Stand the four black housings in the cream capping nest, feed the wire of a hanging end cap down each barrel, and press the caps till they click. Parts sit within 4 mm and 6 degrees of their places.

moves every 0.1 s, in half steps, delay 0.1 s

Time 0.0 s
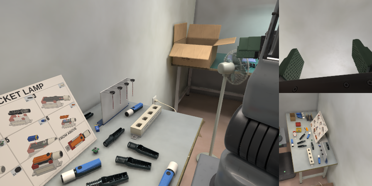C523 R574526394410506543458463417094e564477327

hold
R500494500
R500480500e500482500
R500464500e500464500
R500454500e499456498
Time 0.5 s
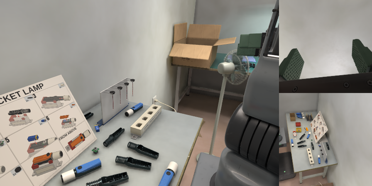C523 R574523394410506543458463417094e563476326

R500452500e497458497
R500456500e499458498
R500468500e506458504
R500486500e506474504
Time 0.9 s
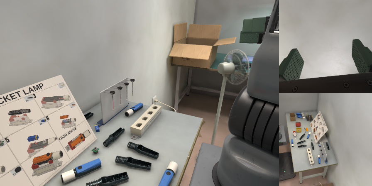C523 R574513394410506543458463417094e563466326

hold
hold
hold
hold
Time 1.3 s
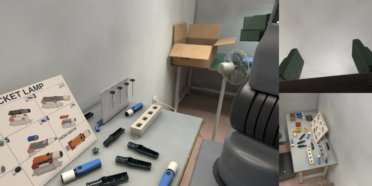C523 R574512394410506543458463417094e564463327

B501500500
B510500500
B524500500
B539500500
B547500499
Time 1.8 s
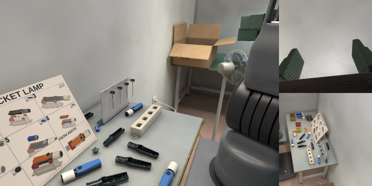C523 R568512397410506543458463417094e555463331

B546500499
B537500500
B522500500
hold
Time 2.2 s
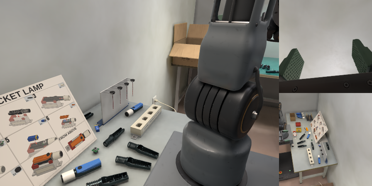C523 R553512405410507543458463417094e543463337

hold
hold
hold
hold
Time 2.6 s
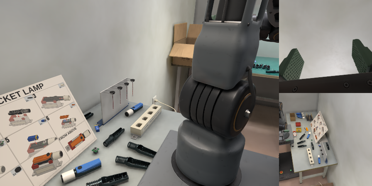C523 R552512405410506543458463417094e541463338

hold
R490510497504492499460
R482520496509482496460
R474528495514474497460
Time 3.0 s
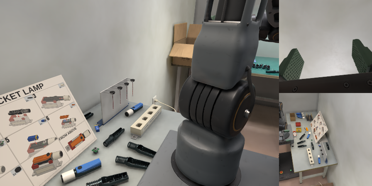C523 R551513405409506541460464416094e542463338

R469532492518468496460
R467536491519466493460
R467536491519466493468
R469536492517466494500
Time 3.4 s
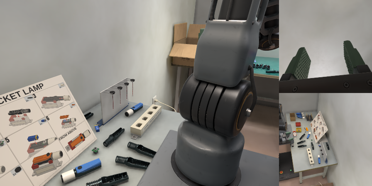C523 R543521403402506518481478404056e548465346

R469536492517466494500
R469538490518466496500
R471538490518468496500
R471536492517468494500
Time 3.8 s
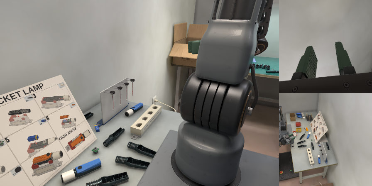C523 R537529401401509493506491401038e550467354

R471536492519466493500
R471538492519466495500
R473538491518468496500
R473538491517468494500
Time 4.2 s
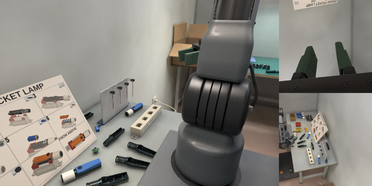C523 R530536399405515471530504405038e550469360

R473538491519466493500
R474538493519466495500
R474538493519468495500
R476538492518468496500
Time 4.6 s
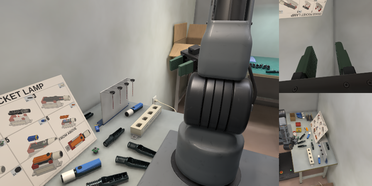C523 R525544397414523454550514415038e548471365

R476538492518466496500
R476540494519466495500
R476540494519468495500
R476538494519468495500
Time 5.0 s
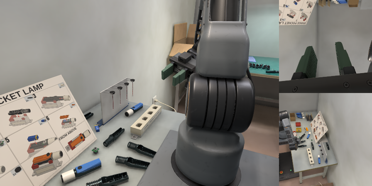C523 R520552395429533438570523432038e544473370

R476538494518466496500
R476540494518466497500
R477540496520468497500
R477538496519468495500
